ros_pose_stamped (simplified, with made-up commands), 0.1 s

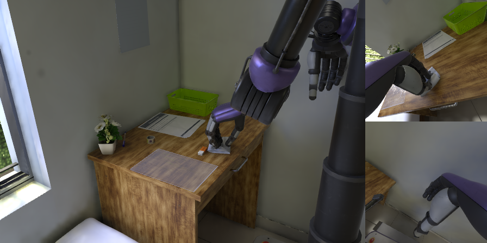R 204 -328 1017, 0 0 -100, 3 -100 0, 118, tips 16 -21 214, 37 123 219, 7 123 219, -22 124 213, -48 128 191. L 510 -115 779, 10 0 -100, -97 -22 -10, 13, tips 26 -67 217, 37 -106 219, 7 -106 219, -22 -107 213, -48 -110 191. Camera -24 1036 1445, 50 -76 -41, -84 -54 -2
right_pose: {position: {x: 0.2044, y: -0.3284, z: 1.0167}, orientation: {x: 1.000, y: 0.014, z: 0.000, w: 0.001}}
right_gripper: {position: 0.1182}
right_thumb: {thumb_x: 0.0158, thumb_y: -0.0213, thumb_z: 0.2141}
right_index: {index_x: 0.0366, index_y: 0.1229, index_z: 0.2192}
right_middle: {middle_x: 0.0072, middle_y: 0.1233, middle_z: 0.2195}
right_ring: {ring_x: -0.0217, ring_y: 0.1242, ring_z: 0.2128}
right_little: {little_x: -0.0482, little_y: 0.1281, little_z: 0.1913}
left_pose: {position: {x: 0.5104, y: -0.1148, z: 0.7786}, orientation: {x: -0.780, y: 0.624, z: -0.038, w: 0.031}}
left_gripper: {position: 0.0131}
left_thumb: {thumb_x: 0.0262, thumb_y: -0.0667, thumb_z: 0.2170}
left_index: {index_x: 0.0370, index_y: -0.1061, index_z: 0.2193}
left_middle: {middle_x: 0.0068, middle_y: -0.1059, middle_z: 0.2189}
left_ring: {ring_x: -0.0217, ring_y: -0.1068, ring_z: 0.2126}
left_little: {little_x: -0.0483, little_y: -0.1102, little_z: 0.1908}

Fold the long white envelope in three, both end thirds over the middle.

right_pose: {position: {x: 0.2046, y: -0.3287, z: 1.0165}, orientation: {x: 1.000, y: 0.014, z: 0.000, w: 0.001}}
right_thumb: {thumb_x: 0.0157, thumb_y: -0.0215, thumb_z: 0.2146}
right_index: {index_x: 0.0365, index_y: 0.1236, index_z: 0.2197}
right_middle: {middle_x: 0.0072, middle_y: 0.1235, middle_z: 0.2195}
right_little: {little_x: -0.0482, little_y: 0.1280, little_z: 0.1913}
left_pose: {position: {x: 0.5094, y: -0.1135, z: 0.7707}, orientation: {x: -0.781, y: 0.624, z: -0.023, w: 0.009}}
left_gripper: {position: 0.0247}
left_thumb: {thumb_x: 0.0276, thumb_y: -0.0551, thumb_z: 0.2200}
left_index: {index_x: 0.0372, index_y: -0.1064, index_z: 0.2194}
left_middle: {middle_x: 0.0068, middle_y: -0.1059, middle_z: 0.2190}
left_ring: {ring_x: -0.0219, ring_y: -0.1065, ring_z: 0.2130}
left_little: {little_x: -0.0482, little_y: -0.1101, little_z: 0.1908}
